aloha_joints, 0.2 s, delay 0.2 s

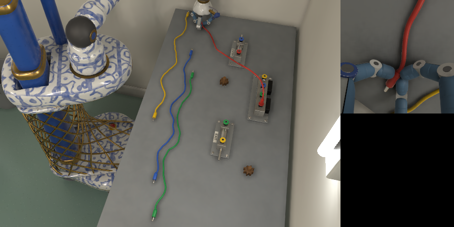R joints -59 81 -73 67 74 78 171, 579 279 -2, 0 -1 -100, -100 -8 0, 9, tips 0 -13 130, 11 7 128, -4 10 128. Torso joints 527. Base. Camera 249 -1044 1174, 8 57 -82, 99 -13 0
[-1.038, 1.421, -1.273, 1.164, 1.298, 1.364, 2.987, 0.06, 0.000, -0.013, 0.130, 0.011, 0.007, 0.128, -0.004, 0.010, 0.128, 0.527, 0.000, 0.000, 0.000]

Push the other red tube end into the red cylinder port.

[-1.039, 1.406, -1.277, 1.168, 1.286, 1.375, 2.983, 0.00, 0.000, 0.000, 0.123, -0.002, -0.002, 0.119, 0.002, -0.001, 0.120, 0.527, 0.000, 0.000, 0.000]
